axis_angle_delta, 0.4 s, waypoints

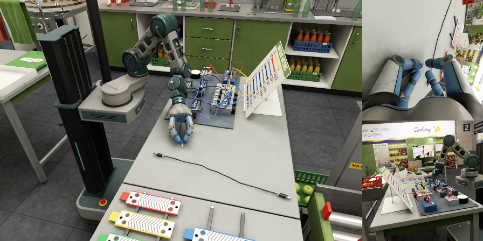R 430 -215 875, 21 -80 -57, -58 -57 58, 24, tips 0 -21 155, 22 0 156, 0 22 156, -21 0 155. Base. Camera 572 -1043 1584, -14 80 -59, 99 17 -1

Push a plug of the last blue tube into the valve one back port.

position: -0.2 0.0 -0.1; rotation: 0.69 0.70 -0.19 0.5; gripper: 0.0; thumb: 0.0 0.7 -0.4; index: -1.6 0.0 -0.7; middle: 0.0 -1.5 -0.8; ring: 1.3 0.0 -0.7
base: 0.0 0.0 0.0
